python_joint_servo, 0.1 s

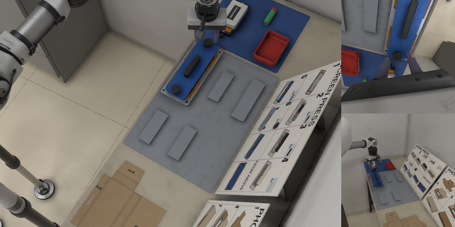R joints -25 95 97 69 83 86 86, 867 -100 86, 0 0 -100, -78 63 0, 46. Torso joints 625. Base. Camera 346 -746 1278, 21 38 -90, 81 -59 -6
arm.servo_j([-0.435, 1.659, 1.686, 1.196, 1.445, 1.498, 1.497])
arm.gripper.move(0.046)
torso.move(0.625)
base.move(0.000, 0.000, 0.000)

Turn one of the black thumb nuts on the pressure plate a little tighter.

arm.servo_j([-0.419, 1.632, 1.705, 1.151, 1.457, 1.476, 1.421])
